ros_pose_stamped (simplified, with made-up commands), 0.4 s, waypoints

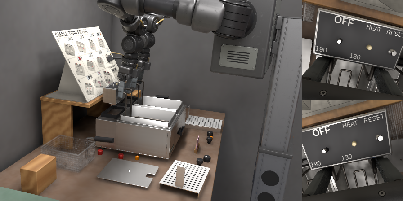R 536 -89 1017, 15 1 -99, 14 -99 1, 76. L 511 83 1016, 14 2 -99, 15 -99 0, 76. Base. Camera -103 1235 1378, 37 -88 -29, -91 -41 6
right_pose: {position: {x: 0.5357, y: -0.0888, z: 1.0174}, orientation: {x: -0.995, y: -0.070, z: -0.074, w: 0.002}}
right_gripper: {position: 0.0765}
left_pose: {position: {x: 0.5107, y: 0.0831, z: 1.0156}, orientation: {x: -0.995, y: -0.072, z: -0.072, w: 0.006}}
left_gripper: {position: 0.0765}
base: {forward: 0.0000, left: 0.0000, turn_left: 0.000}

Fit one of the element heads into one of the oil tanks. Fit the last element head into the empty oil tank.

right_pose: {position: {x: 0.5347, y: -0.0885, z: 0.9722}, orientation: {x: -0.994, y: -0.070, z: -0.079, w: 0.003}}
right_gripper: {position: 0.0667}
left_pose: {position: {x: 0.5100, y: 0.0836, z: 0.9704}, orientation: {x: -0.994, y: -0.073, z: -0.076, w: 0.006}}
left_gripper: {position: 0.0665}
base: {forward: -0.0001, left: 0.0000, turn_left: 0.000}
